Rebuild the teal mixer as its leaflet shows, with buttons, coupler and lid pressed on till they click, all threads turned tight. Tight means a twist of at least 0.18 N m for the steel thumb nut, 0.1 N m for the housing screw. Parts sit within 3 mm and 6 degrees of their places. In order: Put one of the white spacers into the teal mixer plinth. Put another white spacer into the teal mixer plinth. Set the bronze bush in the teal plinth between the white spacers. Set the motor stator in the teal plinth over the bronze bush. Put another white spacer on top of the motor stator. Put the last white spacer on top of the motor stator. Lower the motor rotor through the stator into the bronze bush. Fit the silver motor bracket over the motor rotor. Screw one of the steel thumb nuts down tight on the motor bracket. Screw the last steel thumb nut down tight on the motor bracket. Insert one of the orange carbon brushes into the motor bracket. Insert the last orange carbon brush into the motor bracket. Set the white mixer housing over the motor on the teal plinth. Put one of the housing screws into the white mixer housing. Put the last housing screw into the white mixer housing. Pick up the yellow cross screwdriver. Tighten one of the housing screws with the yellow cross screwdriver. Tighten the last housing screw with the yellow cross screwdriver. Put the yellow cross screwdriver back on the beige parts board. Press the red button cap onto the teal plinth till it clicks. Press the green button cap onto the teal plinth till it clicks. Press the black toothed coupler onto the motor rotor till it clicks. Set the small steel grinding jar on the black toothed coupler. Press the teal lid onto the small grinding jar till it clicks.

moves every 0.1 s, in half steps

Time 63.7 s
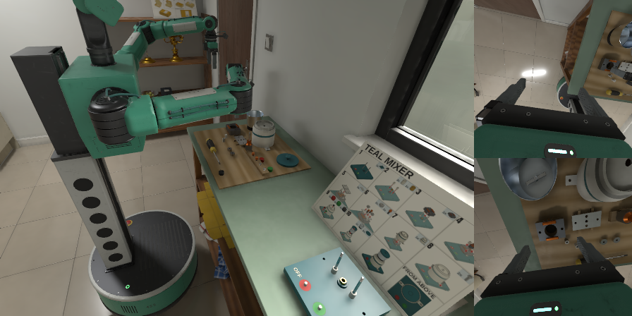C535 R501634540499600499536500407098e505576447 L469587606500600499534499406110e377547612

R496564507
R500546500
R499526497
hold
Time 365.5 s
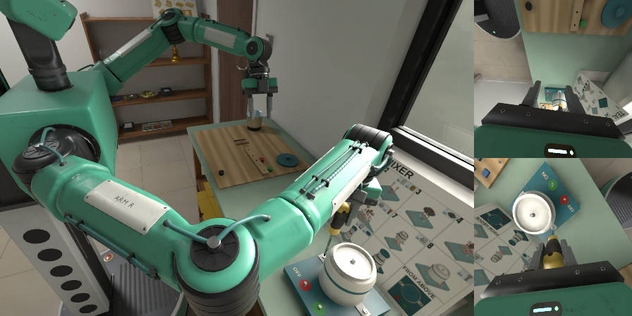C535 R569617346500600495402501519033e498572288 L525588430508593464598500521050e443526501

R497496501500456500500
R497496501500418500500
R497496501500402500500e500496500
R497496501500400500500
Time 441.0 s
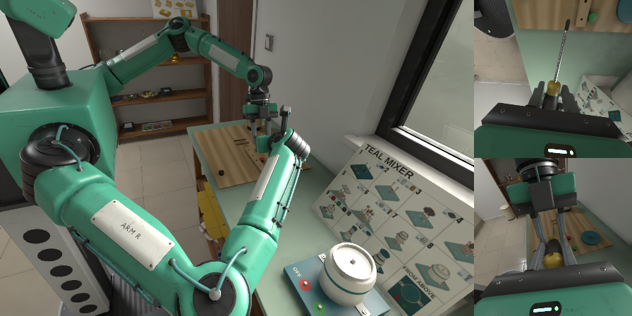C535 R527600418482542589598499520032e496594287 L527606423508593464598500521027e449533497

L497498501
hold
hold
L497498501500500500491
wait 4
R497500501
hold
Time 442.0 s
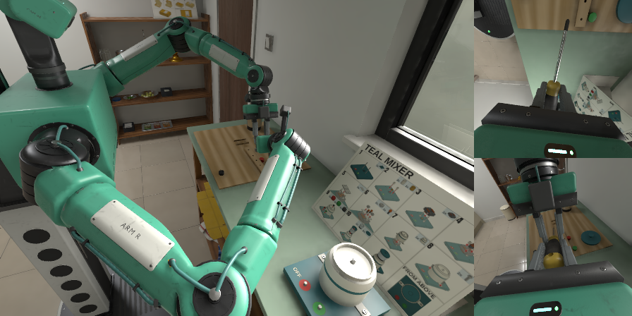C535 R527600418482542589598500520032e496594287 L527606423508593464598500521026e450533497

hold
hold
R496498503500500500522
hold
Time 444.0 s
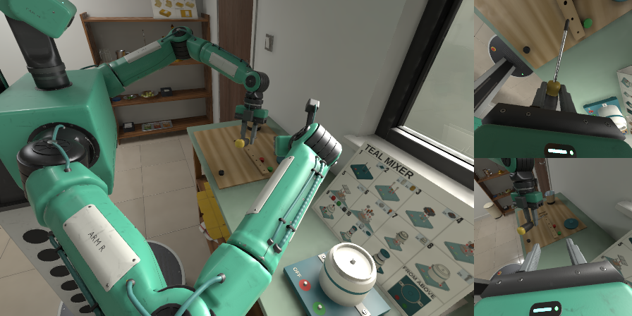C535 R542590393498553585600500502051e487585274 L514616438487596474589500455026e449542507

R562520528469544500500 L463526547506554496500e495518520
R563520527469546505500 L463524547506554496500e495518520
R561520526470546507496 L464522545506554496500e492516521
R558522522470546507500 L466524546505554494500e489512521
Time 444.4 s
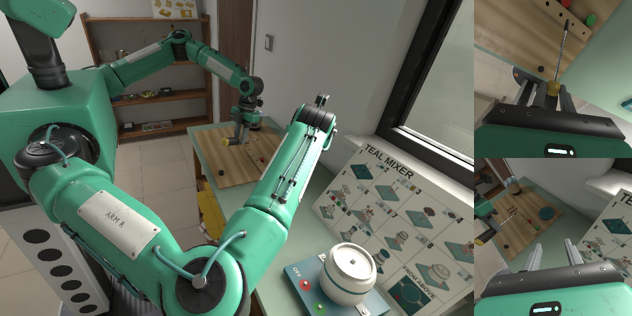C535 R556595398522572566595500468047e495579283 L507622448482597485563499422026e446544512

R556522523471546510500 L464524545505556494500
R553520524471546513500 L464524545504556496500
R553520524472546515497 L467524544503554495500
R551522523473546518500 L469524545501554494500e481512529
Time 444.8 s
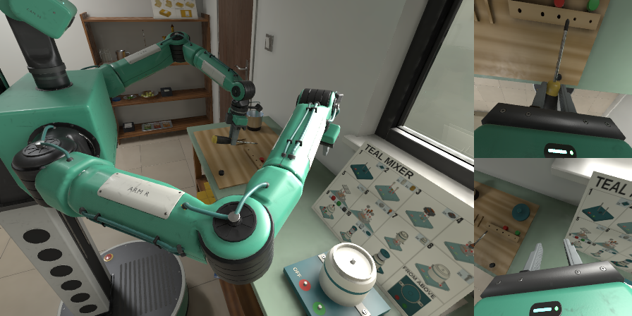C535 R569600403532586540578500438044e504572300 L500628458482598495525499403026e442547519

R548522524476544522500 L469524545502554492500e480510528
R546522525479544523500 L467524544502554492500e476512530
R544522524481544524497 L467524544501554494500e471516535
R543522526481544524500 L468522542498554495500e472516533
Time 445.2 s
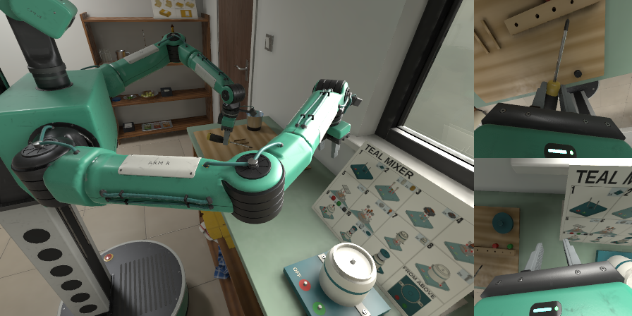C535 R580605408524596515553500415041e511567322 L493634468487599501483499401026e436549526

R535520524487538522500 L468524542498554495500
R524514519491528518500 L468524542499554493500
R513508511495518511500 L467524539498554495500
R503502504 L468522538496556494500
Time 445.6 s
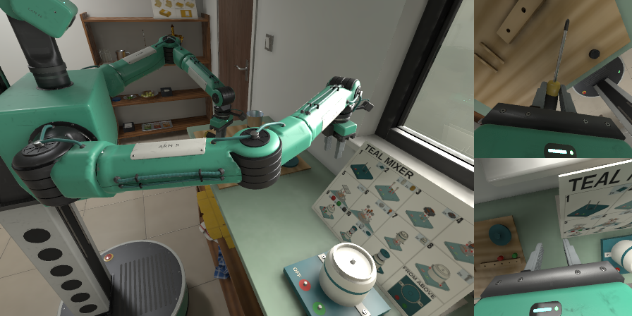C535 R586608412515599505535500407041e513566341 L487640477493600503444499417026e428553535

R498500499 L470522539496556494500e459518533
L470524539496554496500e457518532
L471526537495554497500e458522531
R498498499 L472530533495554497500e462524528
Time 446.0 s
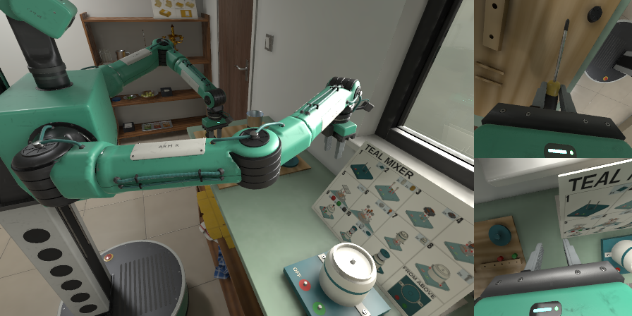C535 R586609412515599505536500407041e513566342 L480646485498600501415499448026e417557543

L477534529496546498500
L480544522496528498500
L487548513498514499500
L493540505
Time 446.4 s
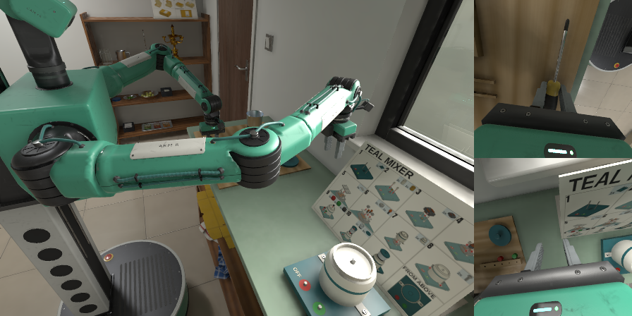C535 R586608412515599505536500407041e513566342 L477656490499600499406498465026e412563546

L497524501
L499508497
hold
hold
hold
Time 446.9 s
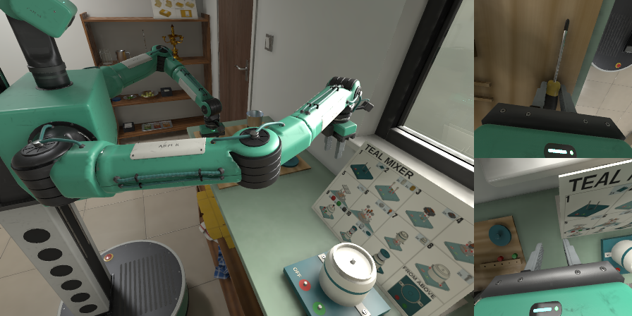C535 R586608412515599506536500407041e513566342 L477658490499600499406499465026e413565546

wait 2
R498498495 L499498497
hold
L499496497
L499496497
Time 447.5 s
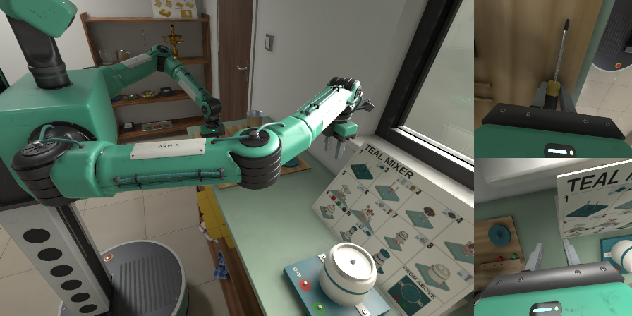C535 R586608411515599506536500407041e513566342 L477658490499600499406499465026e413565546

hold
hold
L498504499
L498508499
L498508499
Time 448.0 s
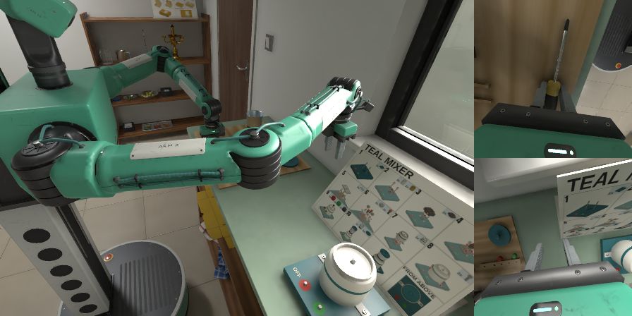C535 R586608411515599506536500407041e513566342 L477659490499600499406499465026e414566546

L498508499
L498498499
hold
hold
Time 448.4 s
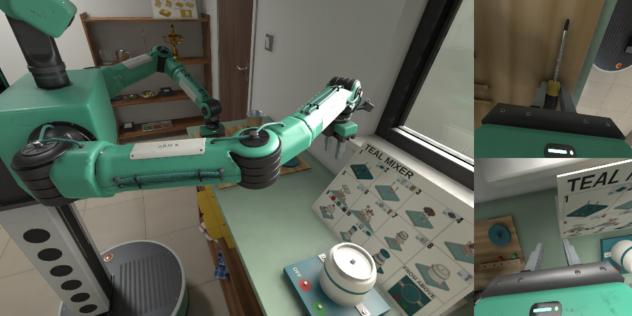C535 R586608411515599506536500407041e513566342 L477659490499600499406499465026e414566546

hold
hold
hold
R489486508 L498498499500500500514
R479480521 L498496499
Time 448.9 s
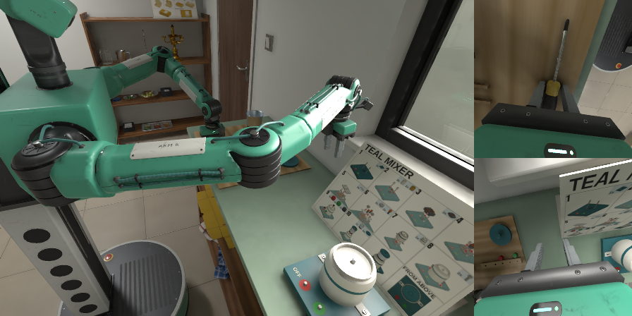C535 R585607413515599506536500407041e513566342 L477659490499600499406498465040e414566546

R462500541 L498486499
R448530559500500500497 L496476498
R444546568 L499476497
R443548570e497520532 L500478500
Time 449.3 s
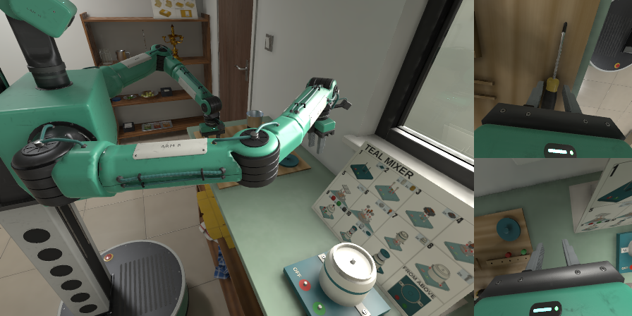C535 R574614426516599505536500407038e513569346 L477655489499600499406499465040e413565547

R442546567 L497470501
R440546566 L496456503
R440548566 L496440512501508498500e483470503
R442546567 L497428523501516498500
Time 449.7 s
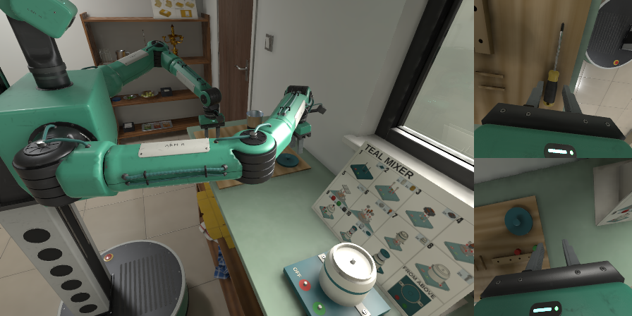C535 R562625441515599505536500407038e512573353 L477644492500600499405499469040e409560547

R442546567 L495422538500526500500
R442548567 L493424550502536501500
R442548567e487522554 L493428555502540501500
R443546565500500500497 L494432553502536501500
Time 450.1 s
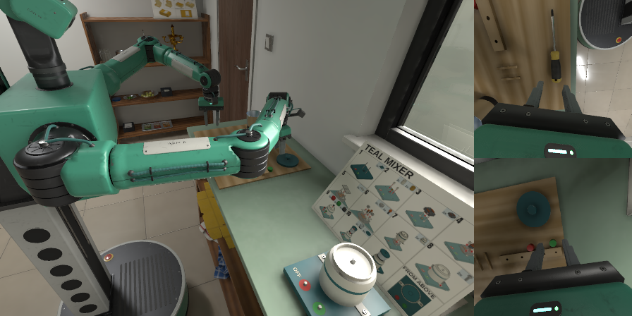C535 R549636457515599505536500407038e510578364 L476628503499600499400499495040e399556550

R443544565 L496440545500532500500e470482505
R444546564 L496450536500526500500e478486505
R451546554 L496466525502518501500
R463544542 L496480513502512501500
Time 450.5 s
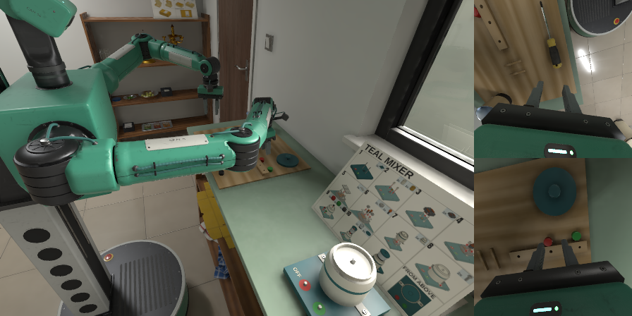C535 R538646470515599505536499407035e506583376 L475619511499600500401499513040e393553552

R477538524 L498488504
R490530506
R497516496
hold
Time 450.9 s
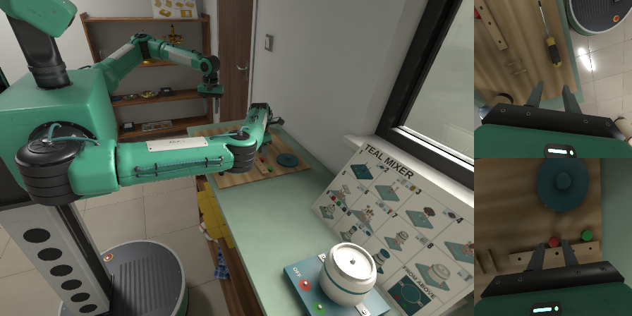C535 R536652473515599505536500407035e504587380 L475618511499600500401499514040e392553552

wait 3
R499498497
hold
hold
R499514497
R501532498
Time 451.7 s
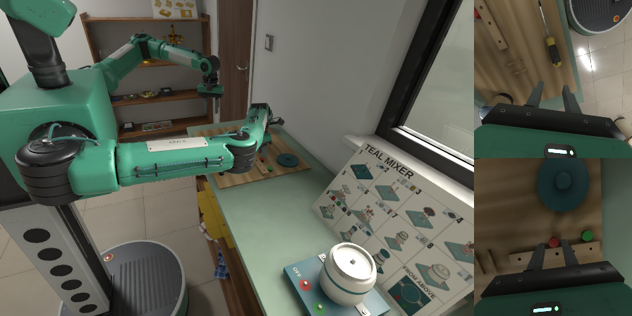C535 R536653473515599505536500407035e504588380 L475618511499600500401499514040e392553552

R501536498
R500526496
R497512496
L499496497
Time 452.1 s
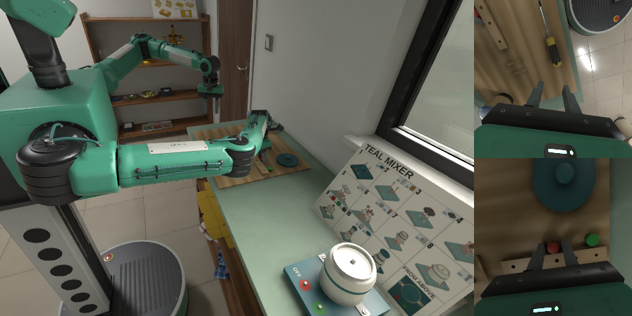C535 R536659472515599505536500407035e503592380 L475618511499600500401499514040e392553552

R499498497
R499498497500500500480
hold
hold
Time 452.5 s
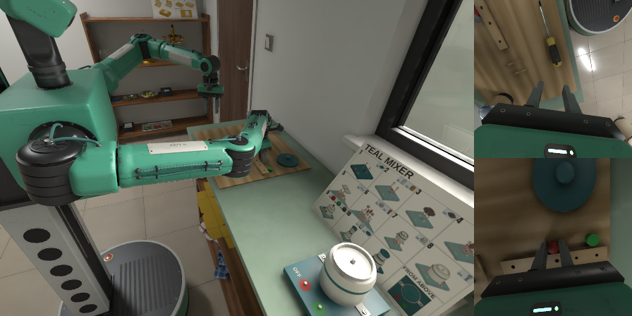C535 R536660473515599505536500407023e503592380 L475618511499600500401499514040e392553552

hold
R499494497
R499480497502500501492
R499466497
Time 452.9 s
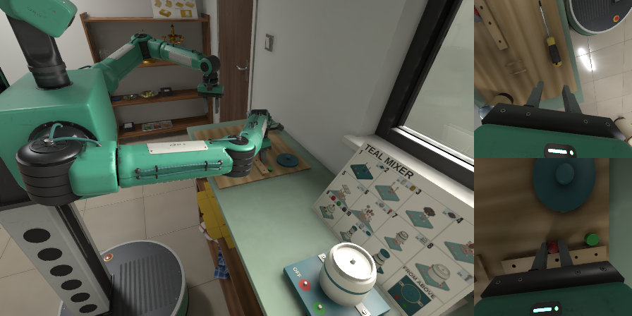C535 R536658473515599506536500407023e504591380 L475618511499600500401499514040e392553552

R499464497
R499470497e501478507
R499480497e500486509
hold
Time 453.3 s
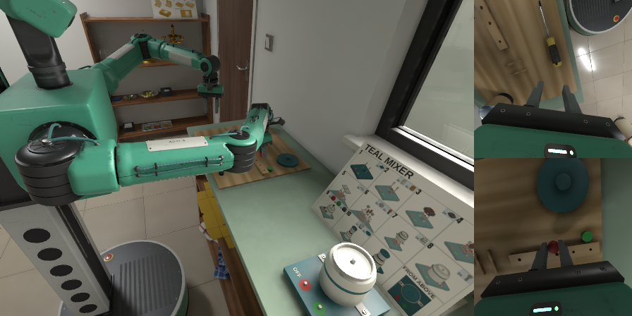C535 R536652473515599506536500407023e504587380 L475618511499600500401499514040e392553552

hold
hold
hold
R500482482
R502468461
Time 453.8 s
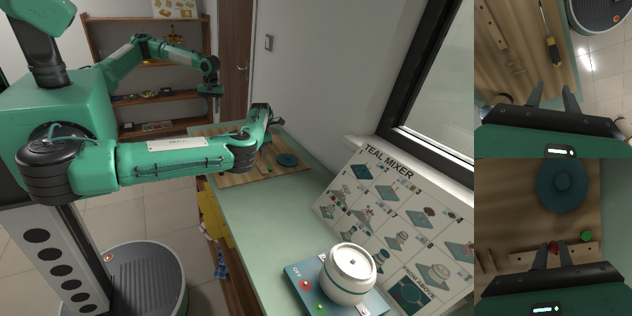C535 R536651471515599506536500407023e505587378 L475618511499600500401499514040e392553552

R508474426
R510488400
R512494390e526496399
R511494387e520488401
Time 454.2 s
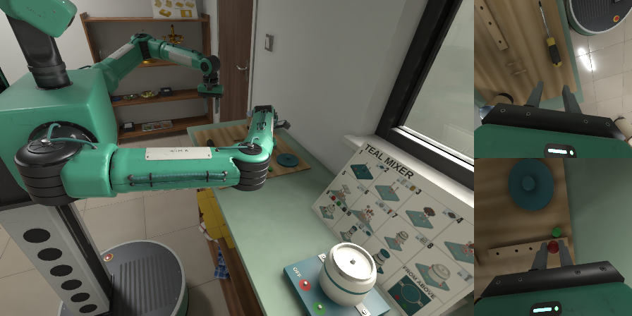C535 R539647452515599506536500407023e511585358 L475618511499600500401499514040e392553552

R510494389497500501500
R510496389
R513494388
R514494386500500500500
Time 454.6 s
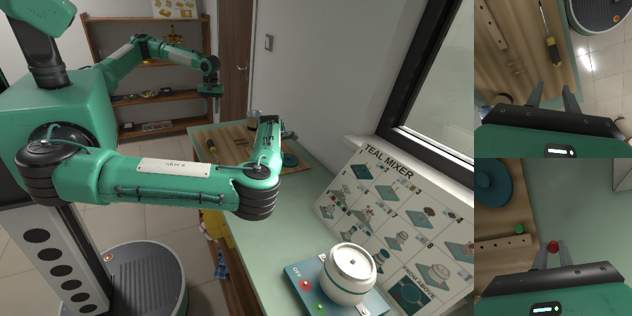C535 R541646428515599505536500407023e513584334 L475618511499600500401500514040e392553552

R511496387e489492401
R510496389
R510494389
R510494389
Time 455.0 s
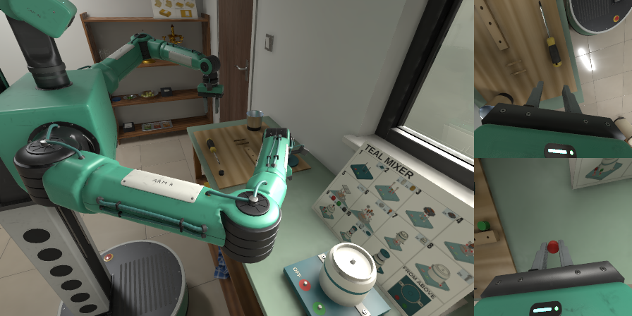C535 R544645403515599506536500407023e509583311 L475618511499600500401499514040e392553552

R512494390e469492413
R512496390498500499500e467488419
R512494390
R510494389
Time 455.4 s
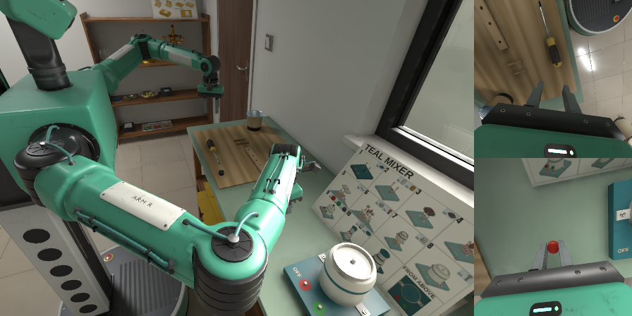C535 R546645379515599505536499407023e500581291 L475618511499600500401499514040e392554552

R510494389
R510496389
R510496389e452492438
R511494392e451490442
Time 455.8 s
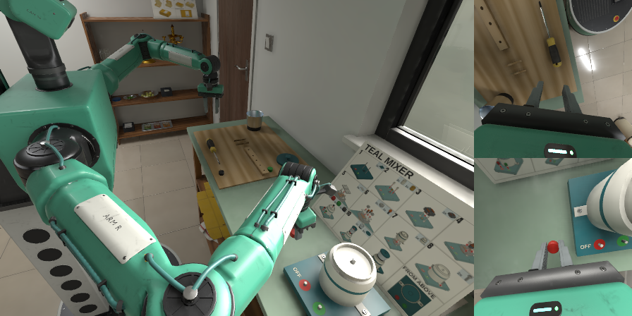C535 R549644355515599505536499407023e489580275 L475618511499600500401499514040e392554552

R511494392e451492446
R509498393
R509510406498500499500
R505524427
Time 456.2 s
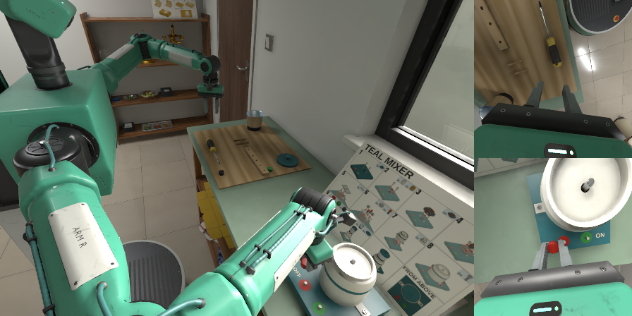C535 R551645332515599505536499407023e478579264 L475618511499600500401499514040e392553552

R503532457
R501532485
R498518499
hold
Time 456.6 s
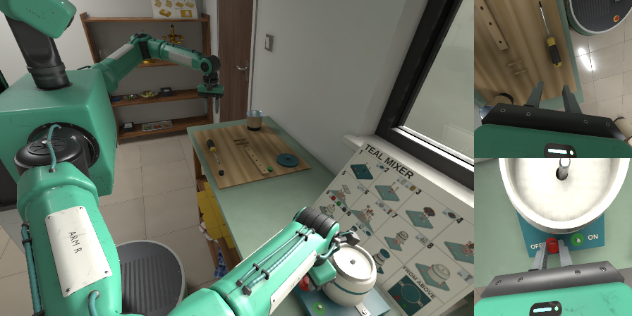C535 R552651326515599505536499407023e475581262 L476618511499600500401499514040e392553552

hold
hold
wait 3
R499498502
hold
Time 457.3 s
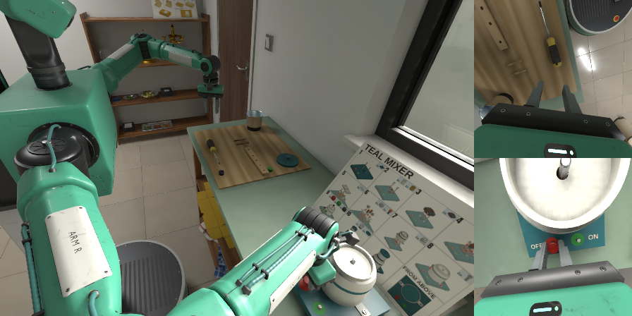C535 R552651326515599505536499407023e476581262 L475618511499600500401499514040e392553552

R499498502
hold
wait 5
R497498501
R494502504501500503500
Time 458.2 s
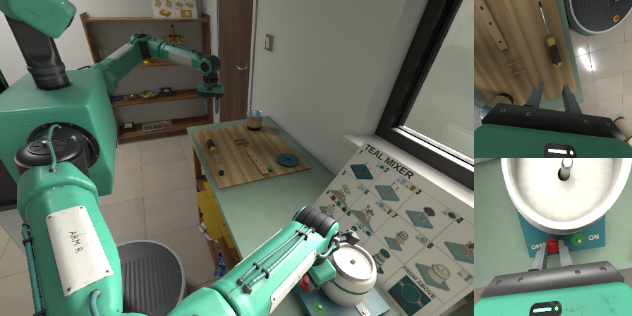C535 R552651327515599505536499407023e476581262 L475618511499600500401499514040e392553552

R494506504
R496508503
R497508501
R497508501
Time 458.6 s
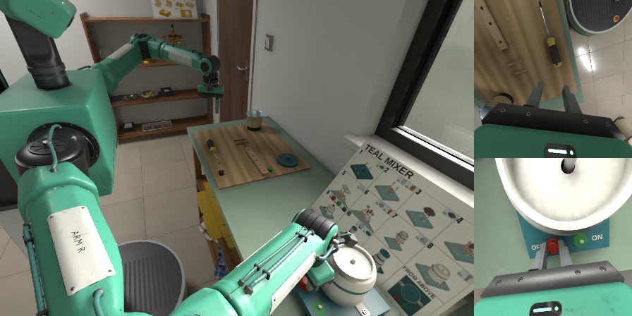C535 R552653327514599505536500407023e476581263 L476618511499600500401499514040e392553552

hold
R498500499
hold
hold
R497506501
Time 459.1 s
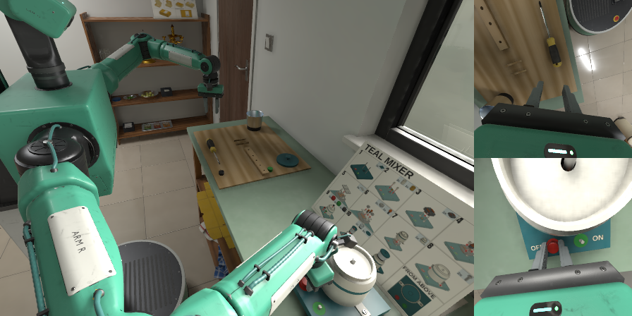C535 R552654327514599505536500407023e476581263 L475618511499600500401499514040e392553552

R497514501
R498518499
R498526499
hold
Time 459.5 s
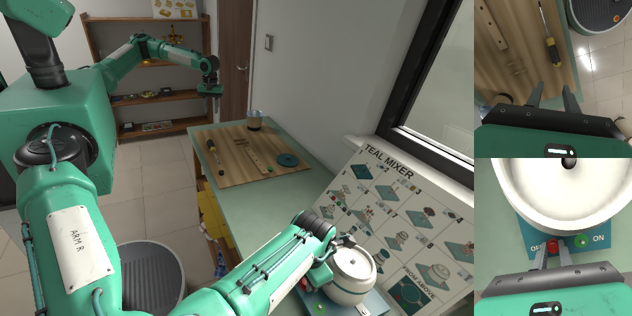C535 R552654327515599505536499407023e476582263 L475618511500600500401500514040e393553552

R498526499
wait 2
R498518499
R498510499
R497502501
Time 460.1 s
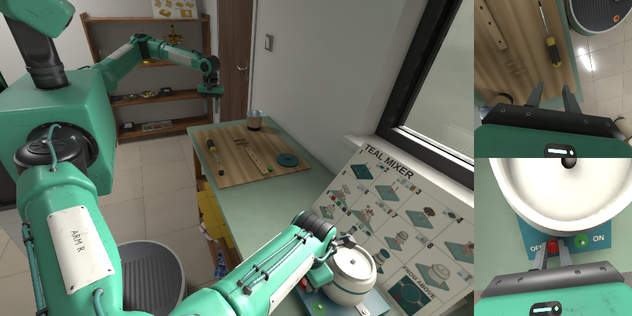C535 R552655327514599505536499407023e476582263 L475618511499600500401499514040e393554552

R497496501
R497494501
hold
hold
R497496501
